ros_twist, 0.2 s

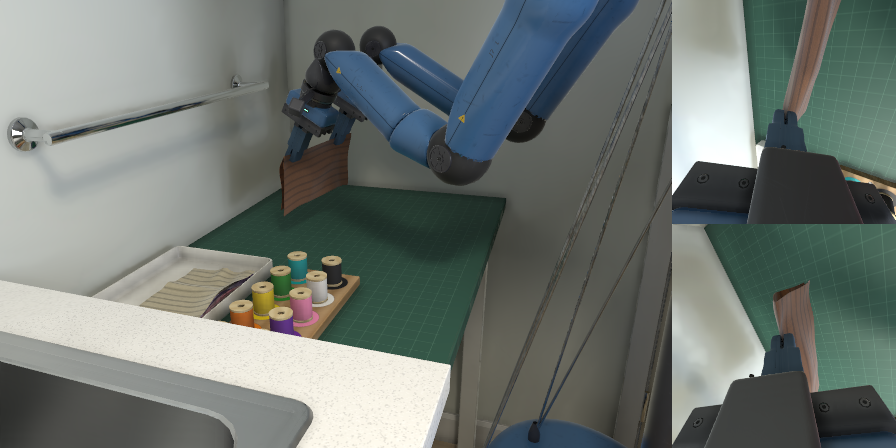R 623 -79 179, 46 0 -89, -89 0 -46, 2. L 621 86 177, 46 0 -89, -89 0 -46, 2. Base. Camera -61 977 437, 52 -78 -35, -84 -54 -3

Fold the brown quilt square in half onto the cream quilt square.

right_twist: {linear: {x: 0.000, y: 0.000, z: 0.000}, angular: {x: 0.00, y: 0.00, z: 0.00}}
right_gripper: {position: 0.001}
left_twist: {linear: {x: 0.000, y: 0.000, z: 0.000}, angular: {x: 0.00, y: 0.00, z: 0.00}}
left_gripper: {position: 0.000}
cmd_vel: {linear: {x: 0.012, y: 0.047}, angular: {z: 0.12}}
